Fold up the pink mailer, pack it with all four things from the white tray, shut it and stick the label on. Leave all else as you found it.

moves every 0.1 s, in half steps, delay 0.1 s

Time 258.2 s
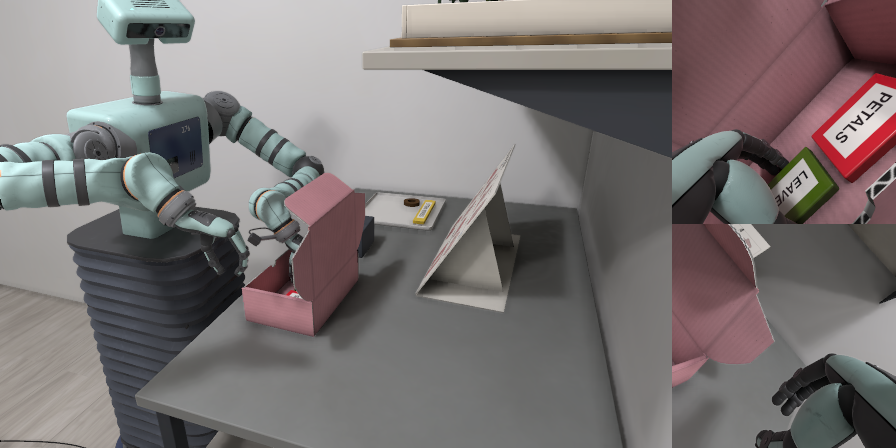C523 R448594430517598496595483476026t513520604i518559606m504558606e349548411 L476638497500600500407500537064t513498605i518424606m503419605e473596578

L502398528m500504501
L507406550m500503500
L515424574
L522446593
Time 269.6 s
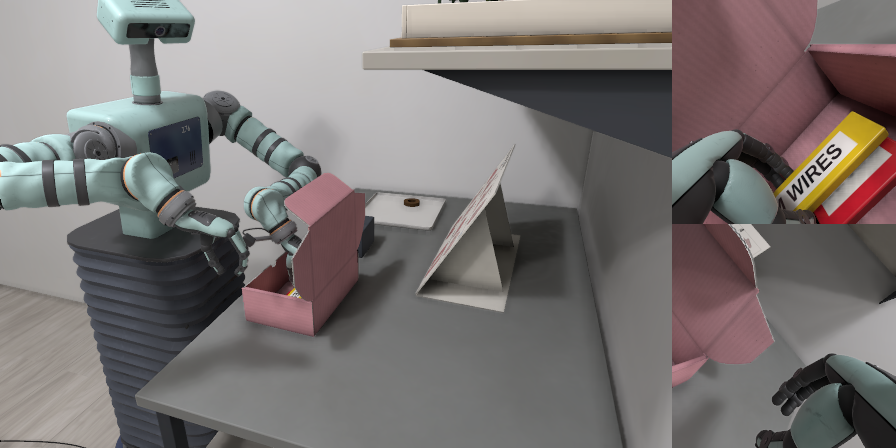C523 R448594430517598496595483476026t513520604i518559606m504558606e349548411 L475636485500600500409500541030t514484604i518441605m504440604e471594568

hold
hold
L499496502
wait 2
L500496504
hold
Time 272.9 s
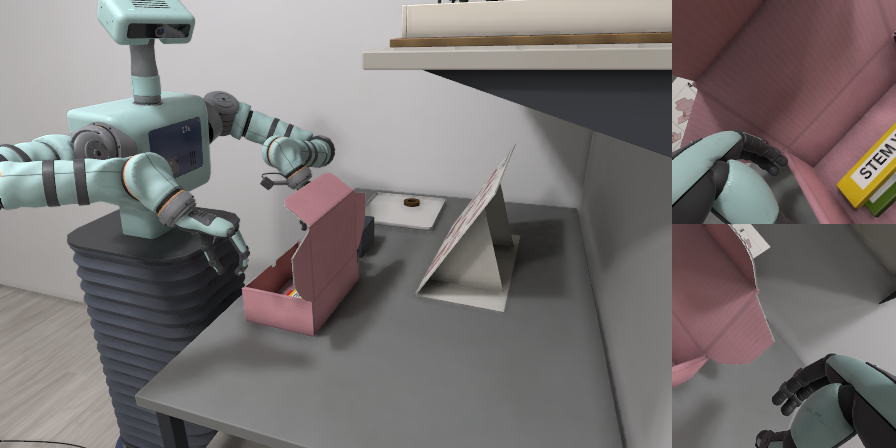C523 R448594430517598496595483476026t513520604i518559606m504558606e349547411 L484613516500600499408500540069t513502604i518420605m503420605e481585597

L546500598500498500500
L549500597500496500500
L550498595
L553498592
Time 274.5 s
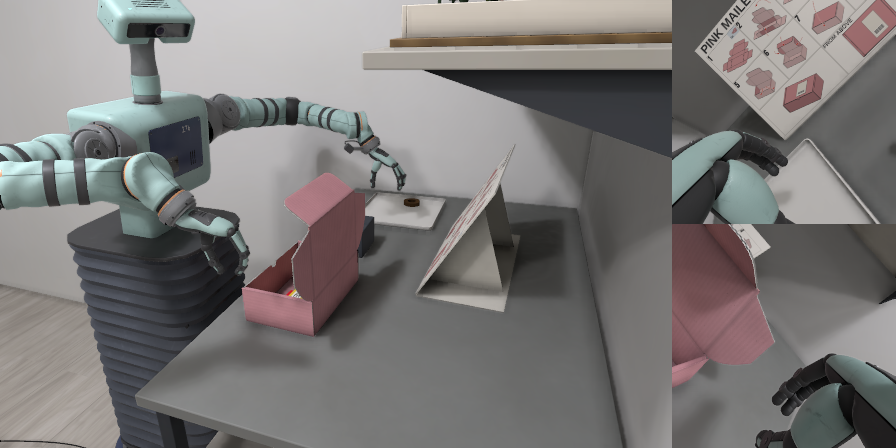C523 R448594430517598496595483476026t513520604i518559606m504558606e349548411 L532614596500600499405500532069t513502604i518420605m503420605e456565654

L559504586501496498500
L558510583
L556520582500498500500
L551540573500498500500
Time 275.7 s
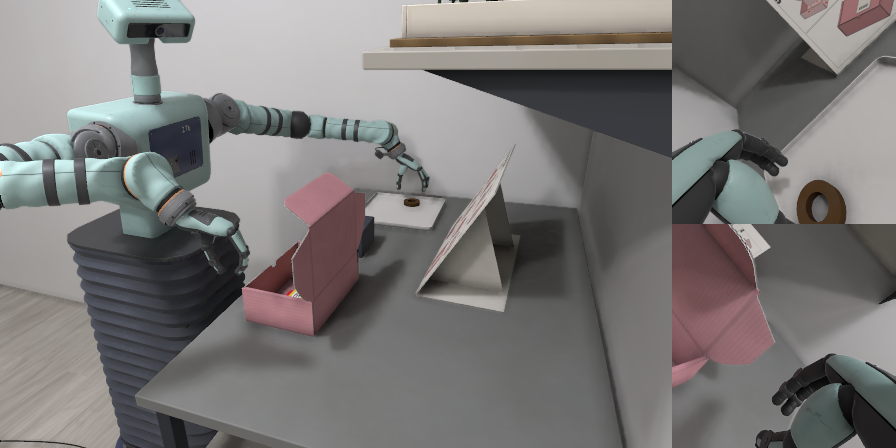C523 R448594430517598496595483476026t513520604i518559606m504558606e349548411 L555628629500600500404500529069t513502604i518420605m503420605e461576647

hold
L496496498
L496496498
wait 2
L502526501
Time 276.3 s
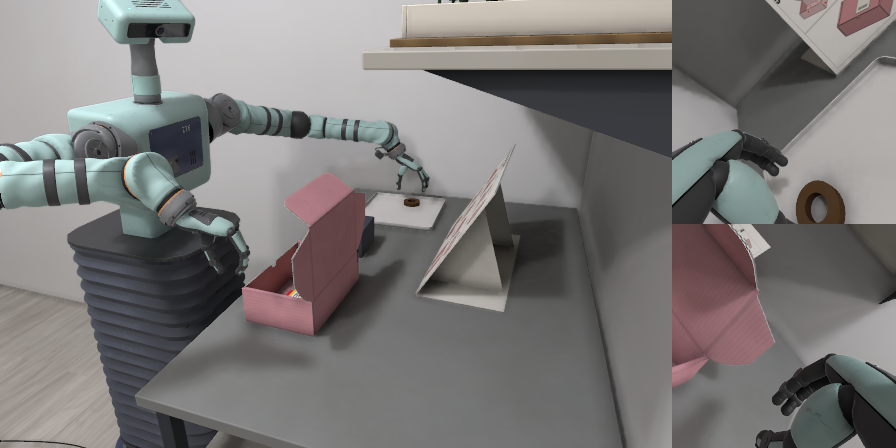C523 R448594430517598496595483476026t513520604i518559606m504558606e349548411 L555628629500600500404500529069t513502604i518420605m503420605e461576647

L504552502
L504548502
L499532502
L497518501
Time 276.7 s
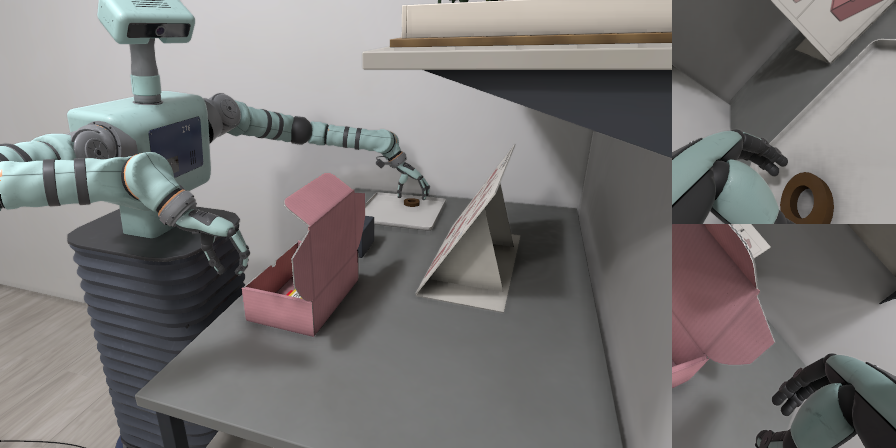C523 R449594430517598496595483476026t513520604i518559606m504558606e349548411 L556636629500600500404500529069t513502604i518420605m503420605e462581644

L496510500
L498504499
hold
hold
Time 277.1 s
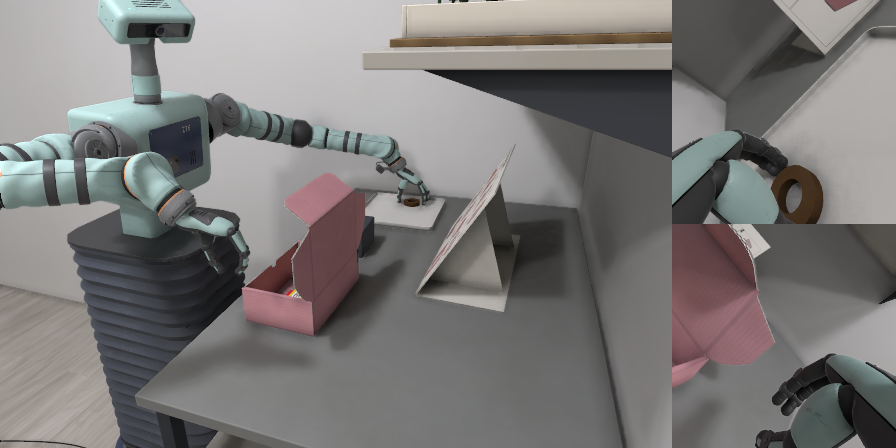C523 R448594430517598496595483476026t513520604i518559606m504558606e349548411 L556640629500600500404500529069t513502604i518420605m503420605e462582643

hold
Lt500495500i500506500m500505500
hold
Lt500495500i500506500m500505500
Lt500495500i500506500m500505500
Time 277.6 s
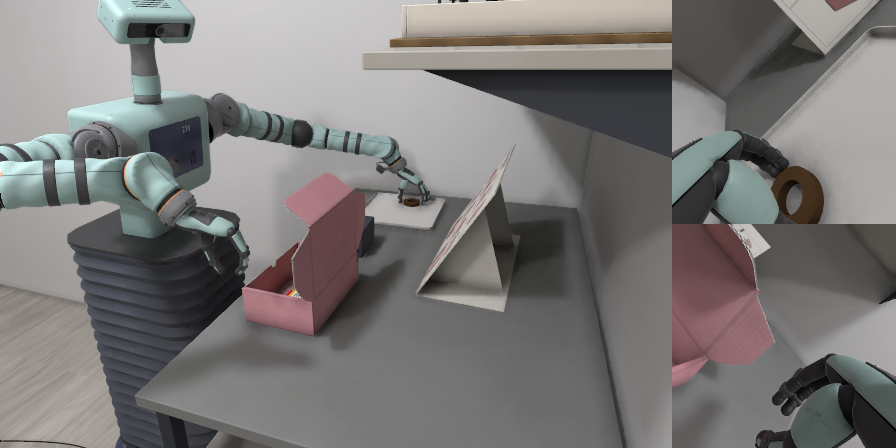C523 R448594430517598496595483476026t513520604i518559606m504558606e349548411 L556640629500600500404500529061t513498604i518425605m503424605e463582643

Lt500495500i500506500m500505500
Lt500495500i500506500m500505500
Lt500495500i500505500m500505500
Lt500501500i500500501m500505500
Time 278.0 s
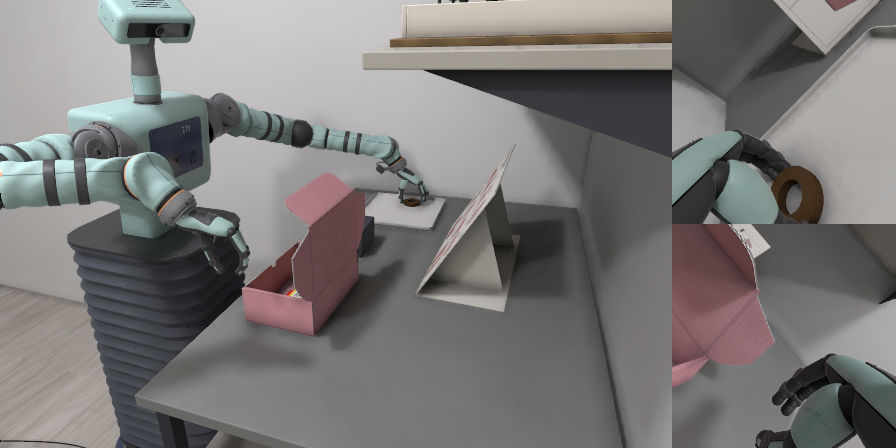C523 R448594430517598496595483476026t513520604i518559606m504558606e349548411 L556640629500600500404500529051t513493604i518431605m503429605e463582643

Lt500501500i500499500m500505500
Lt500495500i500503500m501500500
Lt501487500i500507499m500501500
Lt501480498i500511498m500503499
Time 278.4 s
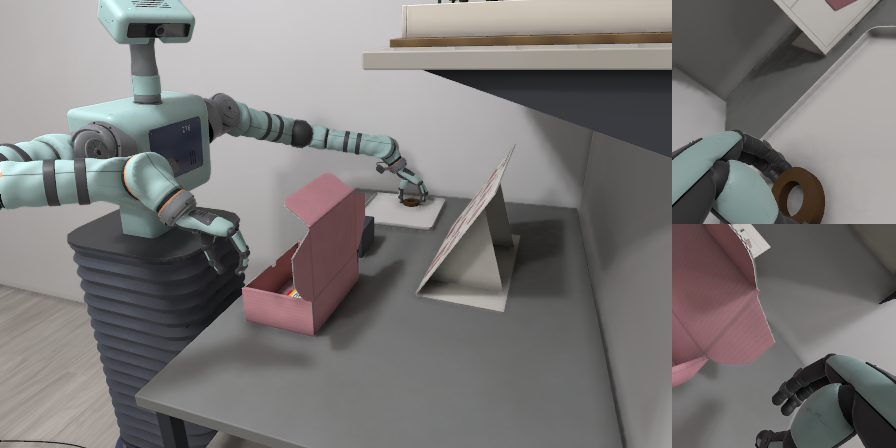C523 R448594430517598496595483476026t513520604i518559606m504558606e349548411 L556640629500600500404500529050t513495604i518432605m503432605e463582643

L497488501m500505499
L497474501i499512499m500506499
L493448492i499512499
L484418479
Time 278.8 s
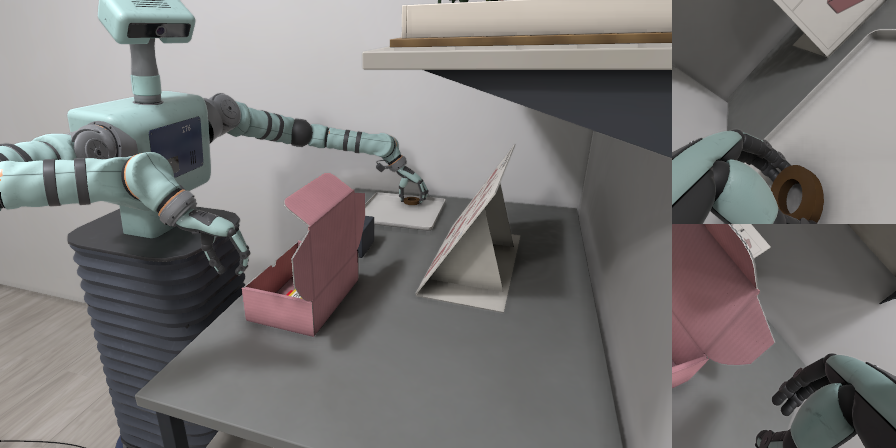C523 R449594430517598496595483476026t513520604i518559606m504558606e349548411 L556638630500600500404500529047t513491605i518432605m503432605e462581644

L473408465
L457420446
L447438430500502500500
L441458419
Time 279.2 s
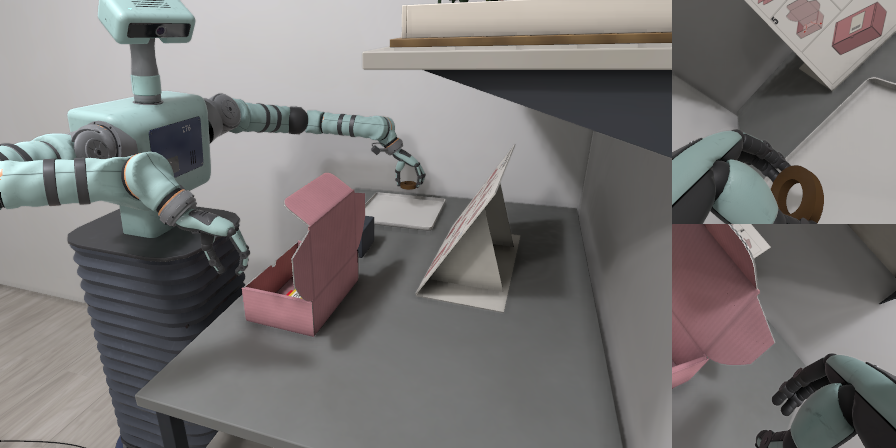C523 R448594430517598496595483476026t513520604i518559606m504558606e349548411 L550621622500600500404500529047t513491605i518432605m503432605e458571651

L439474415499502502500
L435484413499504502500
L435488413
L436490412497504501500
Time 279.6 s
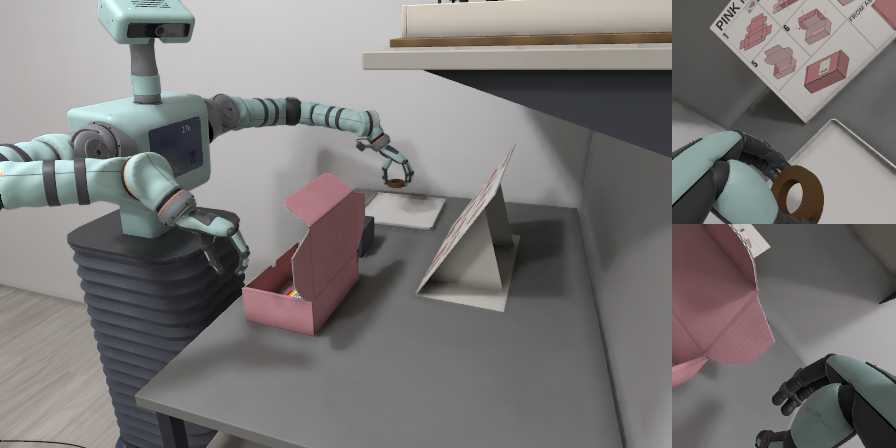C523 R448594430517599496595483476026t513520604i518559606m504558606e349548411 L538615603500600501405500531047t513491605i518432605m503432605e456565654

L434494411
L434496411
L436496412500504500500
L437496414
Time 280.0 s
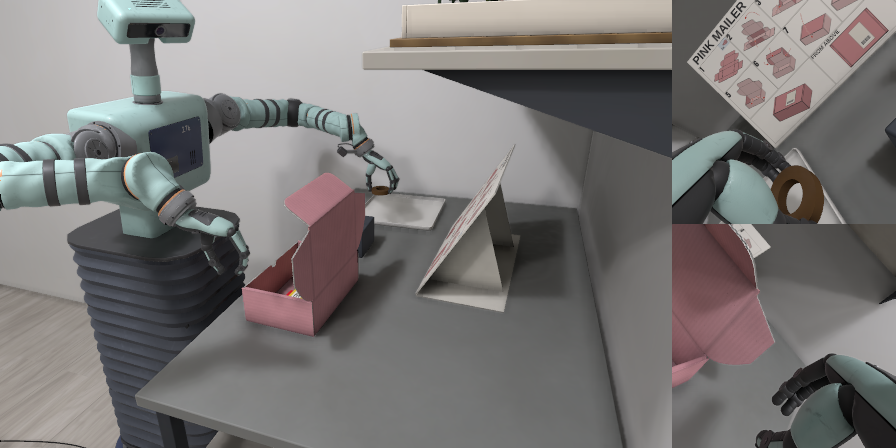C523 R448594430517598496595483476026t513520604i518559606m504558606e349548411 L524614584500600500405500532047t513491605i518432605m503432605e458567652

L437498414499504502500
L438498412
L438498412
L438498412500504500500
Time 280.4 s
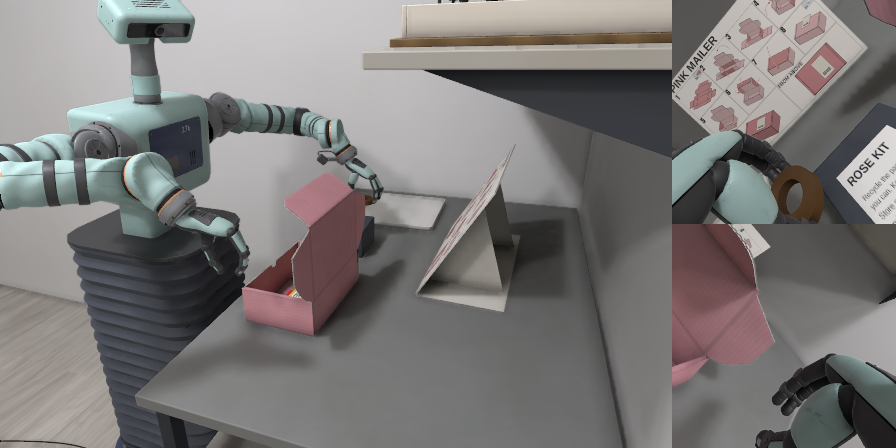C523 R448594430517598496595483476026t513520604i518559606m504558606e349548411 L511614564500600500406500534047t513491605i518432605m503432605e466574643

L439498411
L441498410
L444498409497504501500
L447500408
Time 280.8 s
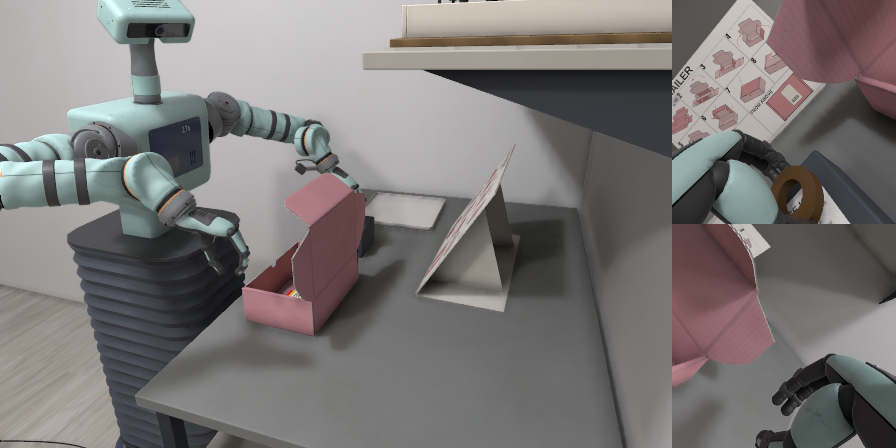C523 R448594430517598496595483476026t513520604i518559606m504558606e349548411 L498614544500600501407500536047t513491605i518432605m503432605e475581626

L448500409
L451500408500502500500
L455500405500504500500e506518390
L456502403
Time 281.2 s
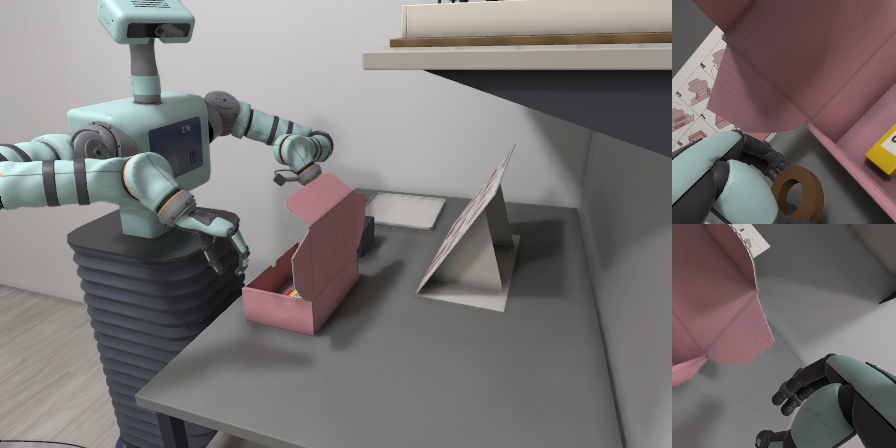C523 R448594430517599496595483476026t513520604i518559606m504558606e349548411 L487615523500600500407500538047t513491605i518432605m503432605e480585604

L458502402
L462502404
L464502405
L464502403497502501500
